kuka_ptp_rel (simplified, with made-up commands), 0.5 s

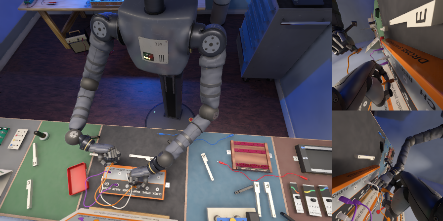R joints 26 28 -25 82 97 -67 -145, 575 -100 154, 68 56 -47, -64 77 0, 0, tips 18 35 107, 19 55 108, 7 45 62, -10 43 56, -22 42 51. L joints 25 13 -38 73 60 -25 -110, 643 13 73, 87 -8 -49, 9 100 0, 0, tips 17 -35 107, 19 -55 108, 6 -44 63, -10 -42 56, -22 -41 51. Torso joints 844. Base. Camera 621 221 944, -43 -17 -88, -26 96 -6

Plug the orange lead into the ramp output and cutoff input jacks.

R: PTP_REL {A1 0.11, A2 -0.07, A3 -0.02, A4 -0.23, A5 0.02, A6 -0.06, A7 -0.08}
L: PTP_REL {A1 0.24, A2 0.85, A3 -1.93, A4 -2.66, A5 11.00, A6 3.74, A7 -8.44}
L: GRIP(0.0)
L: SET_thumb({thumb_x 3.0, thumb_y -13.3, thumb_z -9.9})
L: SET_index({index_x 3.8, index_y 12.6, index_z -10.6})
L: SET_ring({ring_x 0.1, ring_y -1.3, ring_z -0.3})
